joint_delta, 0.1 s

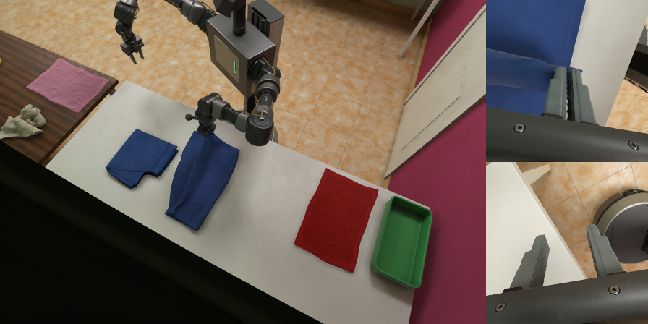R joints 133 49 -128 108 -79 24 40, 481 -397 168, 0 0 -100, -98 -21 0, 43. L joints 112 47 -100 126 -71 22 -69, 422 227 130, -7 -26 -96, -87 -45 19, 4. Torso joints 624. Base. Camera 737 940 1272, -28 -36 -89, -80 60 1

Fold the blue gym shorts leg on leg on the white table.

R500500500500500501499500 L533422443473490514516496 B500500500
